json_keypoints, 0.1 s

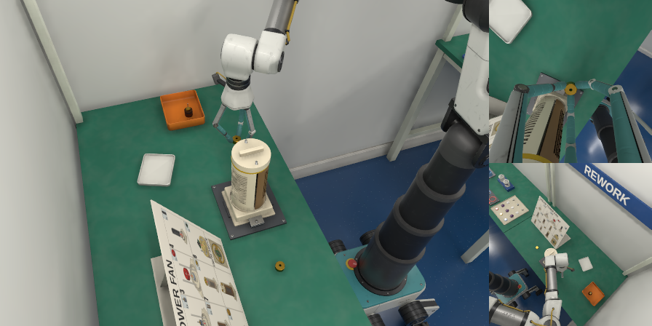R 477 -307 143, 1 0 -100, -100 3 -1, 18, tips 0 -15 198, 14 8 199, -13 8 199. Base. Camera 701 428 979, -20 -60 -78, -96 29 3
{"arm": {"points": [476.2, -306.5, 262.9, 495.9, -307.1, 143.0, 458.1, -306.0, 142.7], "thumb": [0.0, -15.0, 198.2], "index": [13.5, 8.3, 199.1], "middle": [-12.7, 8.2, 199.2]}, "base": [0.0, 0.0, 0.000]}

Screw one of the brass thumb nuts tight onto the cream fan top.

{"arm": {"points": [481.7, -290.7, 330.5, 500.3, -285.6, 210.5, 462.5, -295.6, 210.6], "thumb": [0.0, 7.7, 189.3], "index": [-16.6, -9.8, 184.5], "middle": [17.2, -10.9, 184.3]}, "base": [0.0, 0.1, 0.000]}
